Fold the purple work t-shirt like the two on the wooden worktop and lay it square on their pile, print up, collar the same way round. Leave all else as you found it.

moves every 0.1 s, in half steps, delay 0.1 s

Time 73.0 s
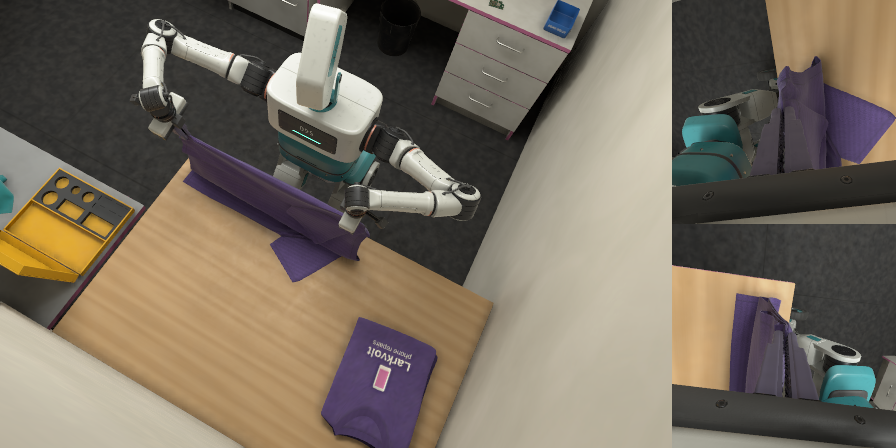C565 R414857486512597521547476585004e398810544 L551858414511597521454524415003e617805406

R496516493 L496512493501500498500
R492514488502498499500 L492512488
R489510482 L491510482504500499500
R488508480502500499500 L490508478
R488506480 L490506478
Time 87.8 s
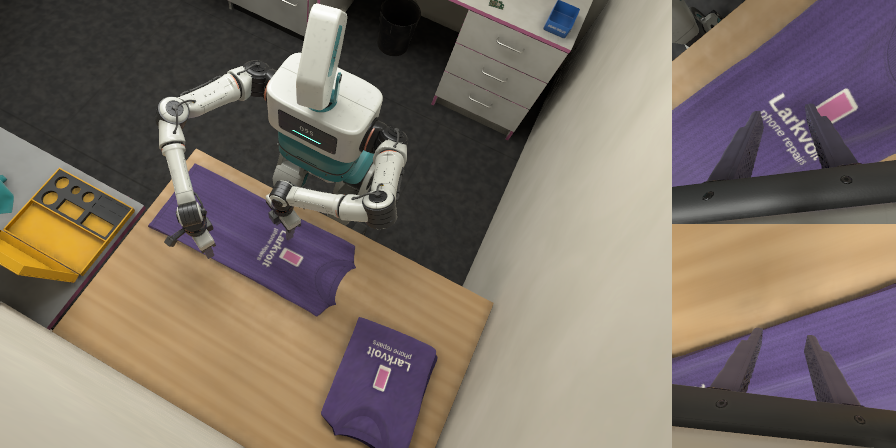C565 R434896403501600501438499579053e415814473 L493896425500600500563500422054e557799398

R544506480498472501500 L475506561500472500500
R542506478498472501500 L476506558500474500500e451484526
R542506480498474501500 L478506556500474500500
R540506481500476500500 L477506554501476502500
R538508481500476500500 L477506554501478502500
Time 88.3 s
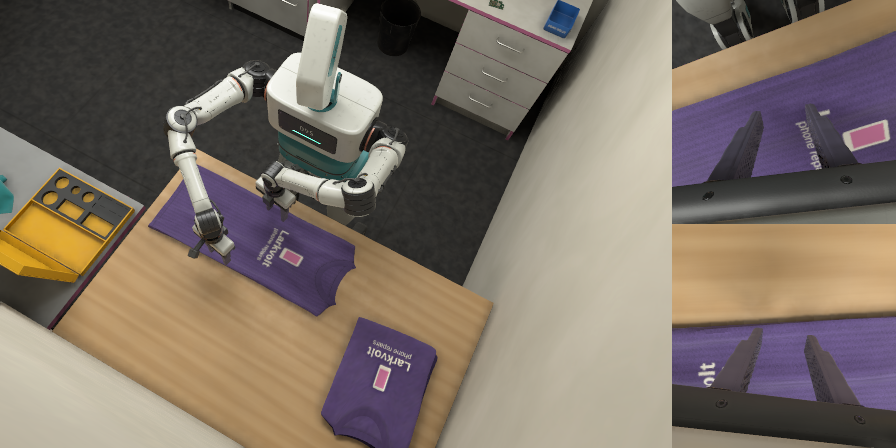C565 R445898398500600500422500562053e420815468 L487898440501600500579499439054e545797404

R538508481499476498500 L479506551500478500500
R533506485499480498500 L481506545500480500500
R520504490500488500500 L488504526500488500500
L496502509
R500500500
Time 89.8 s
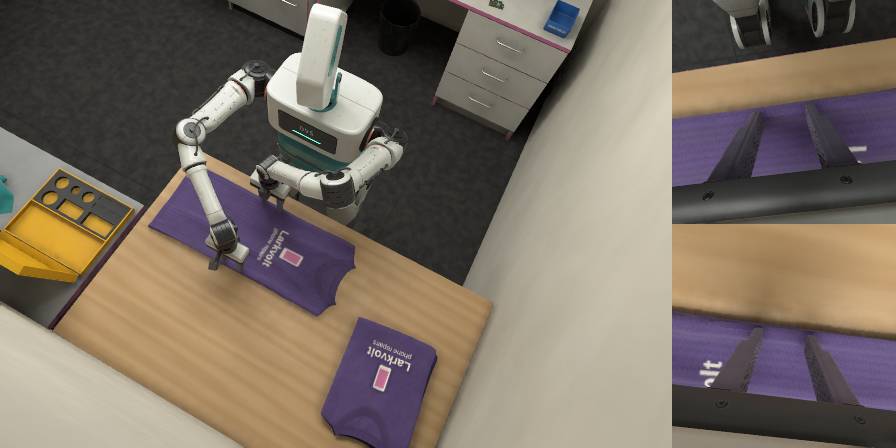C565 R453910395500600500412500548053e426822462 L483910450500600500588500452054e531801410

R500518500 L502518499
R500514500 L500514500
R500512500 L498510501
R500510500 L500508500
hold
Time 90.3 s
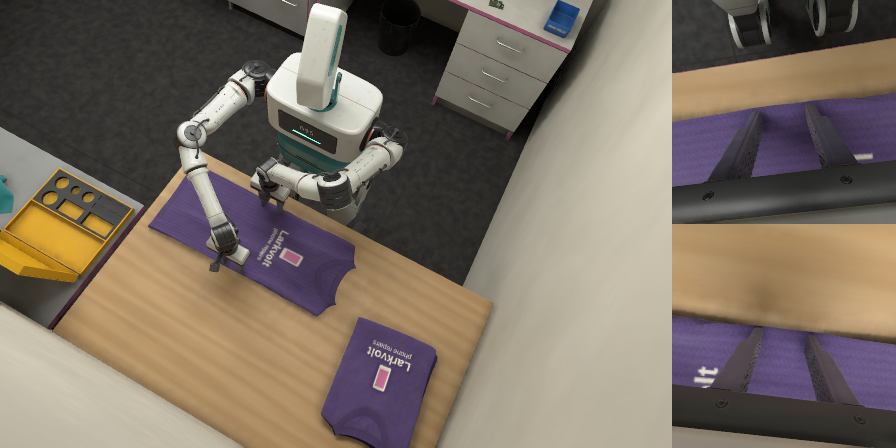C565 R453913395500600500412500548053e426823462 L483913450500600500588500452054e530803410

hold
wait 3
R500508500500500500496 L500506500502500499495
hold
L500506500500500500500
hold
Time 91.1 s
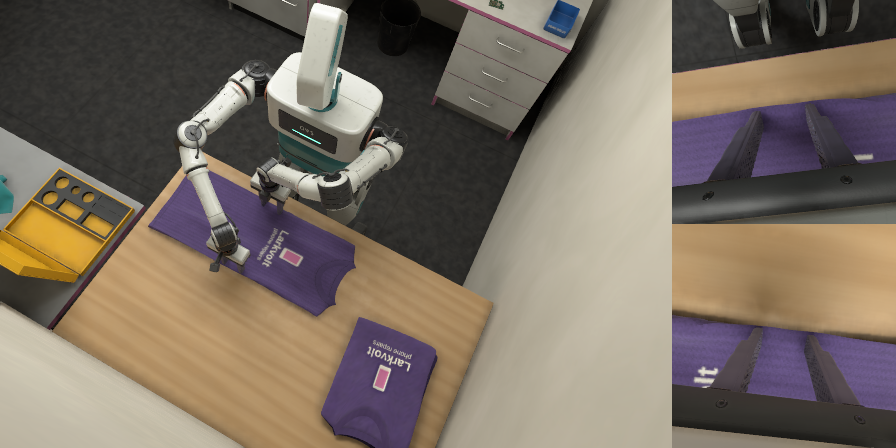C565 R453913395500600500412500548051e426823462 L483913450500600500588500452050e530803410

hold
hold
R499508502500500500495 L502506499502500499496
hold
hold
R498508501500500500496 L502506499499500498496
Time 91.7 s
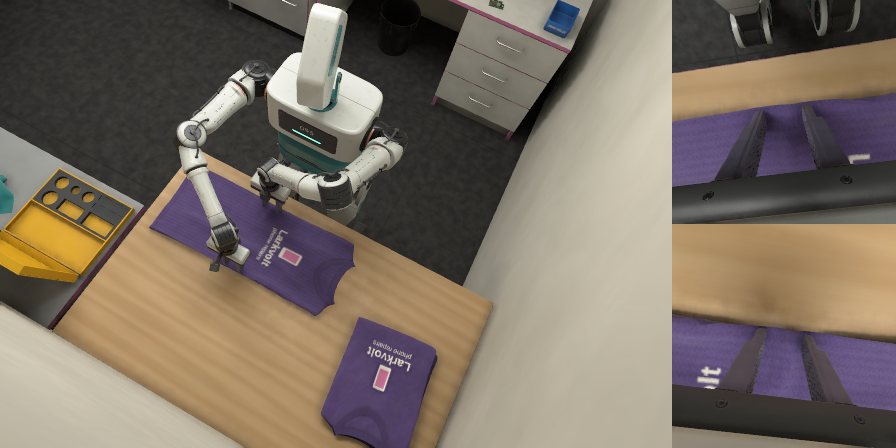C565 R453913395500600500412500548045e426823462 L483913450499600500588501452046e530803410

hold
R499508502500500500496 L502506499500500500496
hold
R498508501502500499496 L502506499501500498495
hold
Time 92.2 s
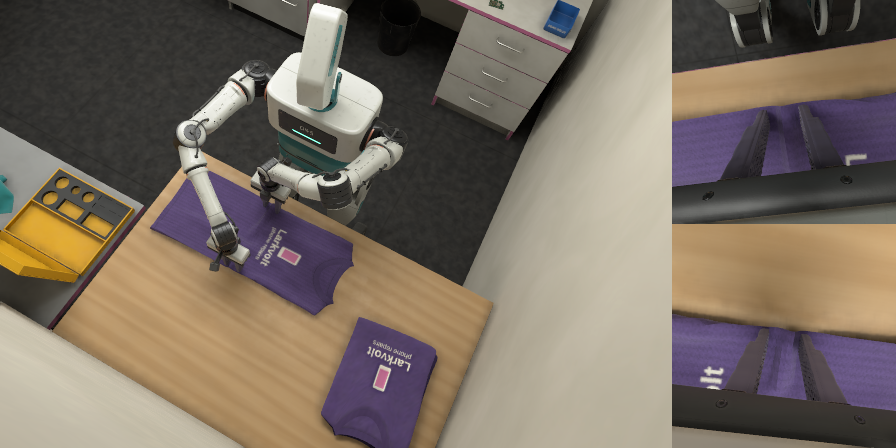C565 R453913395500600499412501548038e425823462 L483913450499600500588501452038e530802410

hold
R500508500501500502495 L502506499500500500496
hold
R499508502500500500496 L501506498500500500496
hold
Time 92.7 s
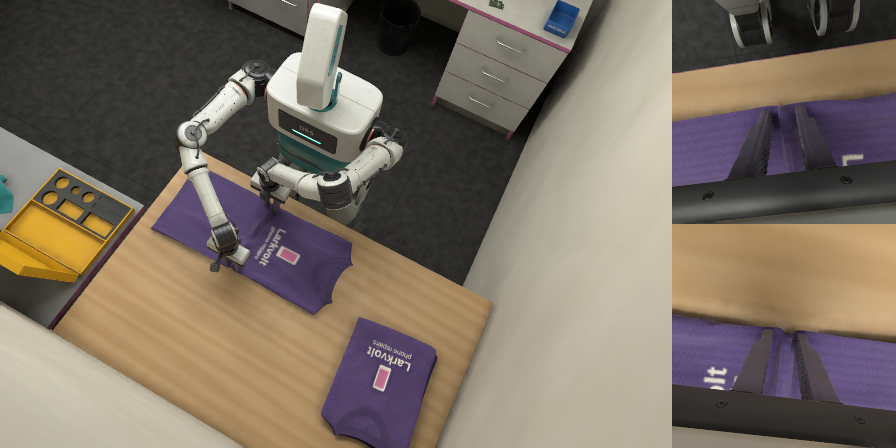C565 R453913395500600500412500548026e426823462 L483913451499600500588500452026e530802410

R498508501500500500495 L501506498501500498495
hold
R498508501500500500496 L502506499500500500496
hold
hold
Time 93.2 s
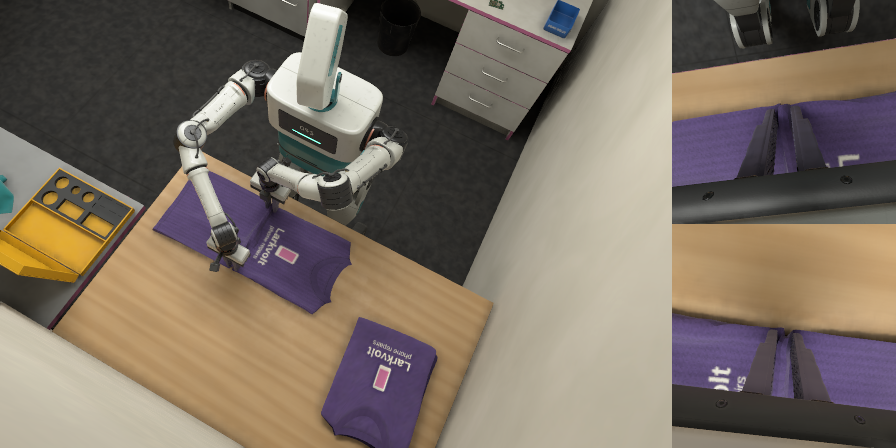C565 R453913395500600500412501548018e426823462 L483913450500600500588500452018e530802410

R499508502500500500495 L502506499499500498494
hold
hold
R498508501502500501493 L501506498502502499493
R498508501502500501493 L501506498502502499493
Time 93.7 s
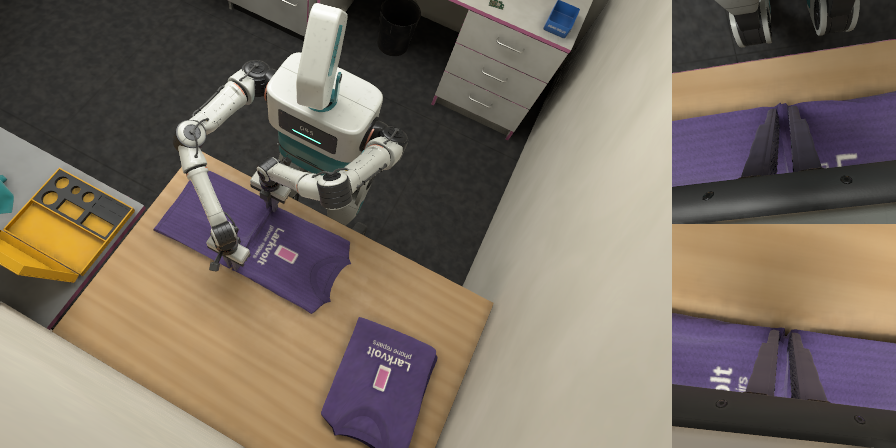C565 R453913395501600499412501548014e425823462 L483913450500600499588500452013e530802411

hold
hold
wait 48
R498506501
R498498501e498490501 L502496499e497492503
R500482500e498476501 L502482499e497476503
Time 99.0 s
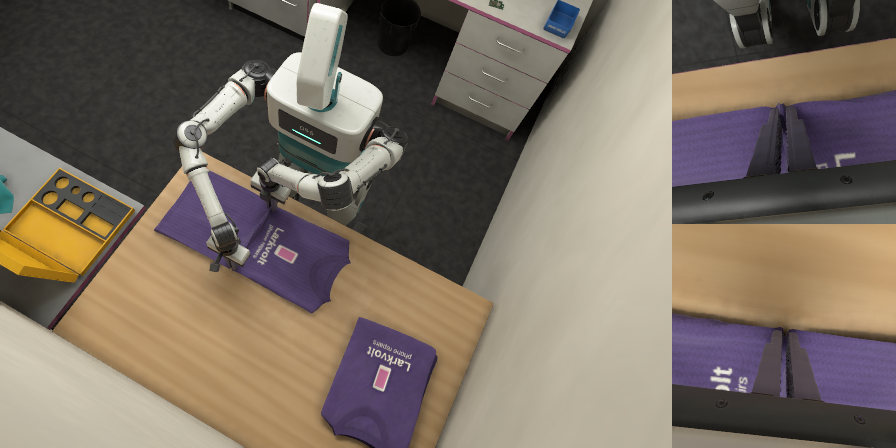C565 R453912395500600500412500548007e426823462 L483912450500600500588500452007e530802410

R500464500e498462501 L500464500e498462501
R500450500e499452502 L500450500e500454500
R500446500e499448502 L500446500e502450499
R500450500e499450502 L500450500e502452499
R500454500e498454501 L500454500e500456500
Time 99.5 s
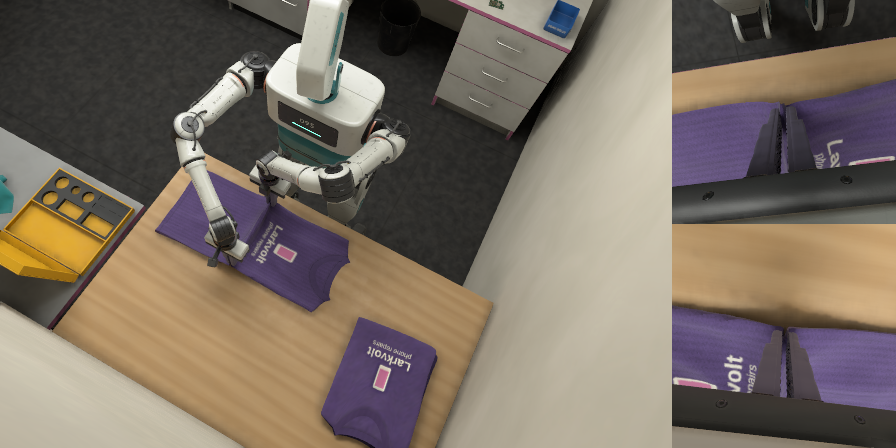C565 R453899395500600500412500548007e426810462 L483899450500600500588500452007e530789410

R500458500e498456501 L500456500e498456501
R500462500e500458500 L500462500e496458501
R500472500e500464500 L500472500e494466502
R500486500e502478499 L500486500
Re502492499
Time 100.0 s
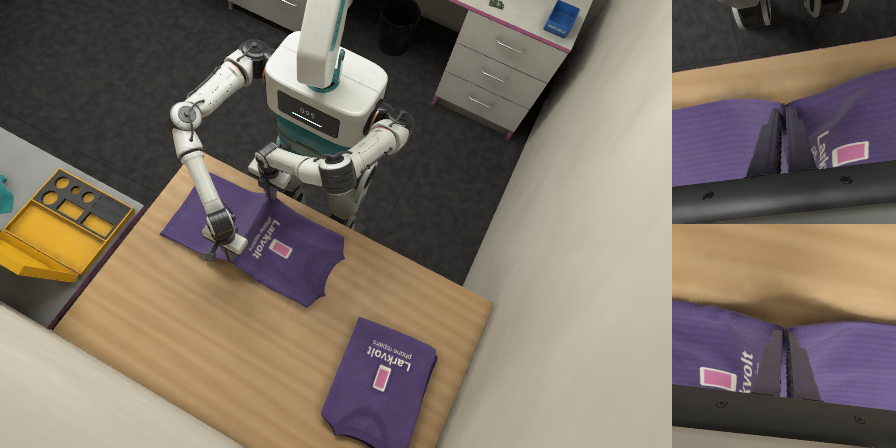C565 R453891396500600500412500548007e426800462 L483891450500600500588500452007e530780410

hold
hold
hold
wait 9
R500488500 L501488502
R499474498 L501476502
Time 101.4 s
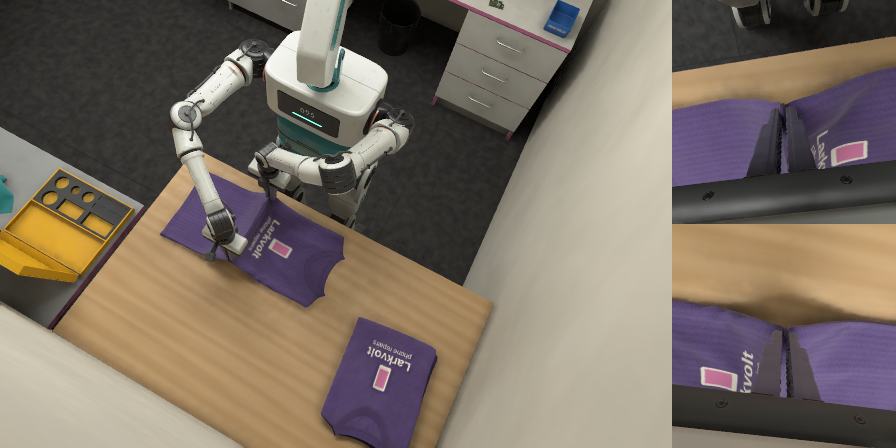C565 R453891395500600500412500548007e426800462 L483891450500600500588500452007e530780410

R499464498 L500466500
R500462500 L500462500500498500500
R500458500 L500458500
R498454501 L500454500499500498500
R499450498 L502450499
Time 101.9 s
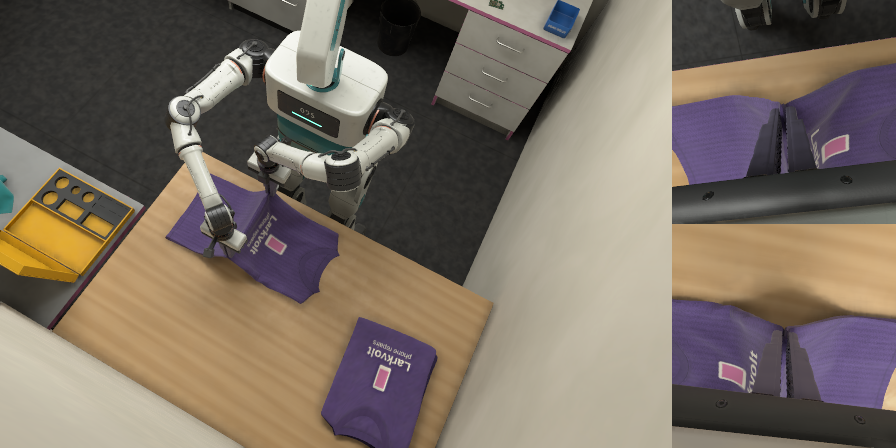C565 R453881395500600500412500548007e426795463 L483881450500600500588500453007e533775410

R500448500 L500448500
R499444498 L500446500
R499442498 L499442498
R500440500 L499440498
R500440500 L499440498500500500500
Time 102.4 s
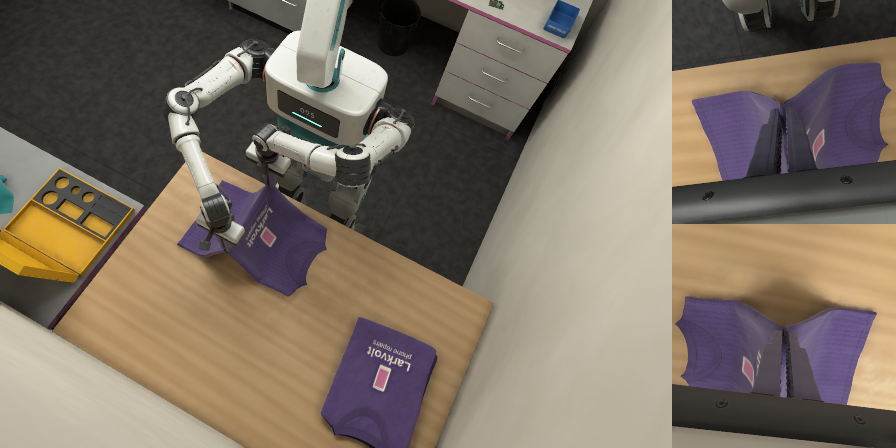C565 R453865395500600500412500548007e426787465 L483865450500600500588500452007e540767410

R499438498 L499440498
R499438498 L499440498
R499440498 L501440498
R497442497 L501442498500502500500
R499444498500502500500 L501444496
